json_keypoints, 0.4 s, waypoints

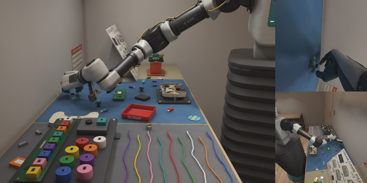R 186 -788 19, -69 -42 -58, 52 -86 1, 12, tips 15 28 124, 16 65 125, 6 44 75, -10 40 66, -21 39 60. Base. Camera 1094 -125 372, -88 -35 -31, -37 93 0
{"arm": {"points": [269.5, -737.0, 89.4, 178.1, -773.9, 19.1, 194.5, -801.2, 19.3], "thumb": [15.2, 27.7, 124.4], "index": [15.5, 65.3, 125.2], "middle": [6.5, 43.8, 74.5], "ring": [-9.8, 40.5, 65.8], "little": [-21.2, 39.3, 59.7]}, "base": [0.0, 0.0, 0.000]}

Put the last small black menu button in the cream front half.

{"arm": {"points": [270.2, -736.4, 80.2, 179.7, -776.4, 10.9, 194.0, -799.4, 10.9], "thumb": [15.2, 33.7, 124.4], "index": [15.5, 61.3, 125.2], "middle": [6.5, 43.8, 74.1], "ring": [-10.1, 40.4, 65.1], "little": [-21.0, 39.3, 59.4]}, "base": [0.1, 0.0, 0.000]}
